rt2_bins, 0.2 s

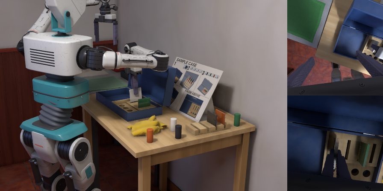R 443 -181 97, 8 -4 -100, -45 -90 0, 7. L 503 75 357, 0 0 -100, 0 -100 0, 128. Base. Camera -1256 -1378 744, 79 53 -31, 56 -83 0

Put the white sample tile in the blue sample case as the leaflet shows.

0 128 129 125 128 128 128 255 128 128 128 128 128 128 0 128 128 128
